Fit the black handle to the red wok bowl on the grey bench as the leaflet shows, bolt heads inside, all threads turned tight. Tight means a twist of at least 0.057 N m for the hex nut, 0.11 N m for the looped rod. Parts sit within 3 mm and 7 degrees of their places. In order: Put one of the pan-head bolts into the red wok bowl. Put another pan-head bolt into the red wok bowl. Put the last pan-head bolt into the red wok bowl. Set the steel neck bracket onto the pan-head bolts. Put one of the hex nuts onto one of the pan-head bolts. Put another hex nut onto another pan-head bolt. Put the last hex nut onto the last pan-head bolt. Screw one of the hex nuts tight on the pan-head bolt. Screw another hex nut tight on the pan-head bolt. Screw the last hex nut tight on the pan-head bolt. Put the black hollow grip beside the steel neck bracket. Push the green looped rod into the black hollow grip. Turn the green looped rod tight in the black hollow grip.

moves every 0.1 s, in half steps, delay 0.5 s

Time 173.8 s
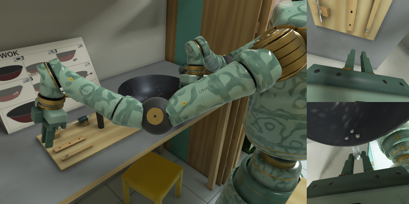C530 R540611427496594465576525559023e585592494 L427615383481598491567506426017e506577367

hold
L502508501501500498497
L503518499
L501524498
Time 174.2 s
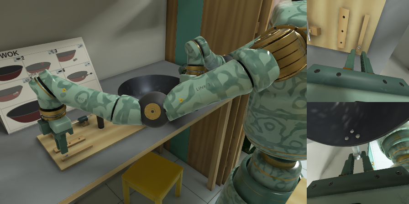C530 R540611427496594465576525559023e585592494 L434623387499600499567500426017e504576372

L501528498
L501522498
L500512500
L502504501
hold
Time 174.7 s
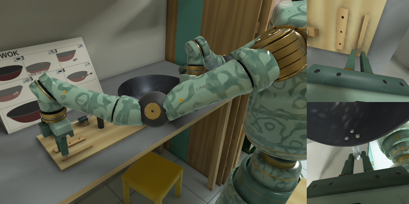C530 R540611427496594465576525559023e585592494 L434626386500600500567500426014e504576373

hold
hold
L500498500499500502486
hold
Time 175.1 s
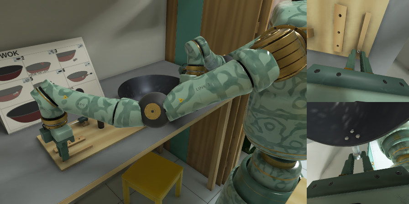C530 R540611427496594465576525559023e585592494 L434630386500600500567500426014e505576373

hold
hold
hold
hold
L501492498
